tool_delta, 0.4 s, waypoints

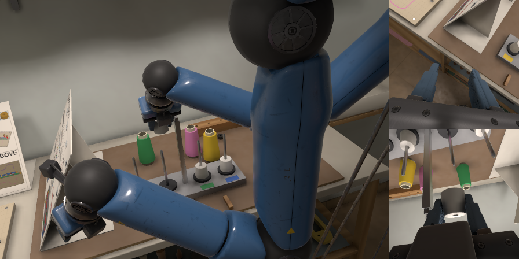R -139 441 805, -18 79 58, -96 0 -30, 38. L -279 483 490, -43 79 44, 72 0 69, 52. Base. Camera 694, -5 51 86, 99 10 0

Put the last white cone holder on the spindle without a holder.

R576510603499500499463 L500500500 B500500500
